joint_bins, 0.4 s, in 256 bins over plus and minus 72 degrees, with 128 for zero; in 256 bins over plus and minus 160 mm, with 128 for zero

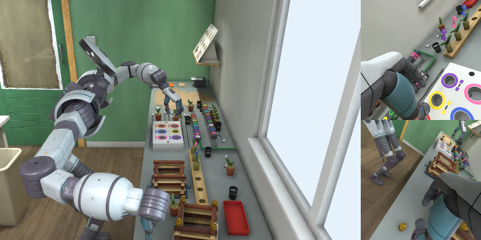R joints 143 96 -105 77 123 -105 -104, 456 -755 133, 0 0 -100, -1 100 0, 19, tips 24 31 133, 25 85 135, 8 54 93. L joints 117 77 -74 139 74 -68 40, 559 226 177, 0 0 -100, -90 44 0, 36, tips 21 -29 153, 34 -86 155, 9 -86 155. Torso joints 339. Base. Camera 507 -1596 976, 5 91 -42, 100 -4 3

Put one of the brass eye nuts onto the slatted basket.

121 127 116 127 131 143 117 41 128 128 128 128 128 128 128 128 128 128 128 128 128 128 128 128 77 128 128 128 128 128 128 128 128 128 127 128 128 128
